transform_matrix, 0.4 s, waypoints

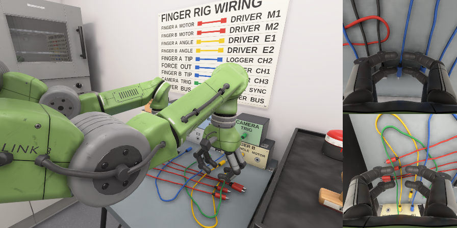R 477 -243 59, 0 0 -100, 1 100 0, 20, tips 18 -18 130, 18 18 130, -18 18 130, -18 -18 130. L 533 32 1, 0 -1 -100, -1 100 -1, 8, tips 18 12 131, 18 -12 131, -18 -12 130, -18 12 131. Base. Camera 86 -402 370, 73 61 -32, 65 -76 1
right matrix: -1.000 0.009 0.000 0.477 0.009 1.000 -0.002 -0.243 0.000 -0.002 -1.000 0.059; gripper: 0.020; thumb: 0.018 -0.018 0.130; index: 0.018 0.018 0.130; middle: -0.018 0.018 0.130; ring: -0.018 -0.018 0.130
left matrix: -1.000 -0.011 0.002 0.533 -0.011 1.000 -0.009 0.032 -0.002 -0.009 -1.000 0.001; gripper: 0.008; thumb: 0.018 0.012 0.131; index: 0.018 -0.012 0.131; middle: -0.018 -0.012 0.130; ring: -0.018 0.012 0.131
base: 0.000 0.000 0.000

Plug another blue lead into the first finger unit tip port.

right matrix: -1.000 0.009 0.000 0.478 0.009 1.000 -0.001 -0.243 0.000 -0.001 -1.000 0.059; index: 0.018 0.019 0.130; middle: -0.018 0.019 0.130; ring: -0.018 -0.019 0.130
left matrix: -1.000 -0.011 -0.007 0.531 -0.011 1.000 0.002 0.034 0.007 0.002 -1.000 -0.004; gripper: 0.000; thumb: 0.018 0.006 0.131; index: 0.018 -0.004 0.131; middle: -0.018 -0.013 0.131; ring: -0.018 0.012 0.130
